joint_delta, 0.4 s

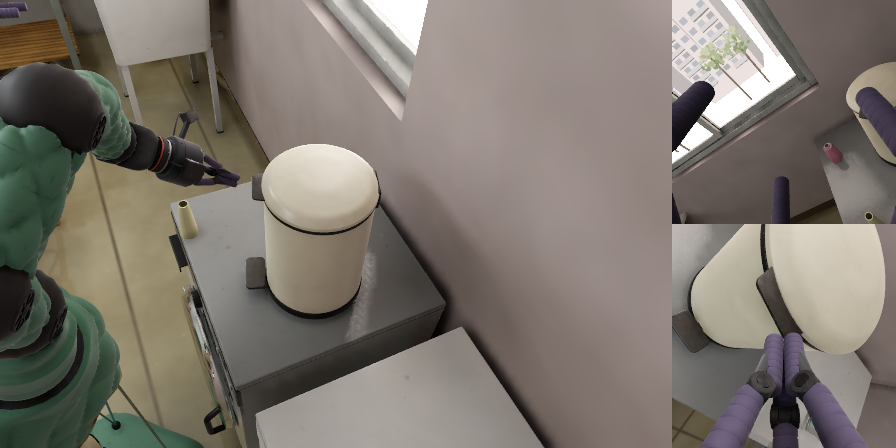R joints -13 -17 73 94 84 -60 46, 478 -246 398, 52 -59 -62, 37 -50 78, 2. L joints -6 -36 28 125 94 38 48, 415 47 742, 64 -76 -7, -76 -63 -13, 102. Torso joints 490. Camera -161 -634 1155, 62 16 -77, 34 -94 8

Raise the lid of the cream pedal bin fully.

R488546507465509477497498 L501500499500499502501500
